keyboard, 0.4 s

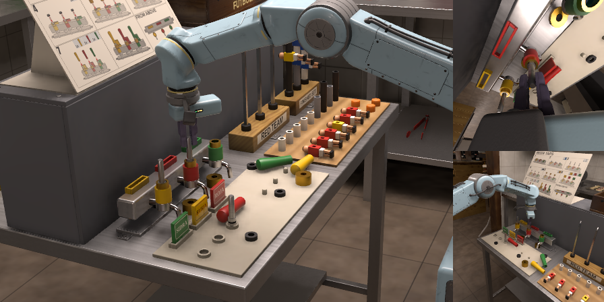R -110 594 1462, 0 100 1, 92 -1 39, 11. Base. Camera 741, -2 39 92, 100 4 0

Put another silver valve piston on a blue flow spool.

> f6 x4
